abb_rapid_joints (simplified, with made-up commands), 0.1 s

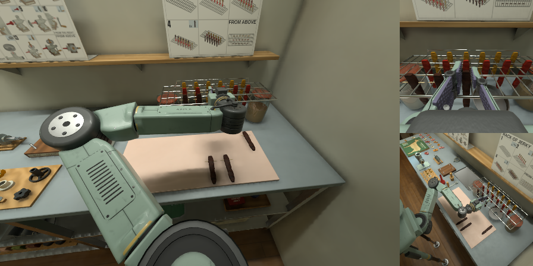R joints -48 107 79 136 150 88 86, 765 -128 213, 99 1 -17, 1 -100 0, 19. Torso joints 560. Base. Head -6 43. Camera 238 -9 475, 73 -8 -68, -11 -99 0
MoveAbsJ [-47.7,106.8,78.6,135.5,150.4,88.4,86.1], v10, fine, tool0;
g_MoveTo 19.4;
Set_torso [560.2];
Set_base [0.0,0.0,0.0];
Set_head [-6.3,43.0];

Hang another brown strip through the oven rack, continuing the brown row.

MoveAbsJ [-47.6,106.7,78.9,135.7,150.5,88.6,85.9], v40, fine, tool0;
g_MoveTo 11.5;
Set_base [-0.1,0.1,0.0];
